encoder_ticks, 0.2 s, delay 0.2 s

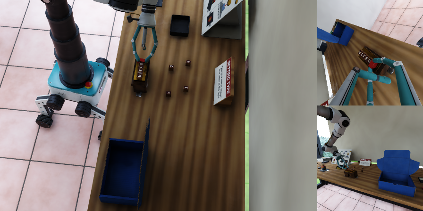R joints 92 5 -133 108 84 -93 6, 442 -143 101, 6 -69 -72, -12 71 -70, 46, tips 0 54 154, 16 7 200, -16 9 200. Torso joints 477. Base. Camera 761 -1141 1568, -11 47 -87, 97 26 2
3093,2110,536,3282,3007,991,2120,46,0,54,154,16,7,200,-16,9,200,477,0,0,2048

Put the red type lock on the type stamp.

3092,2110,520,3318,2962,994,2196,32,0,53,154,9,6,199,-10,8,198,477,0,0,2048
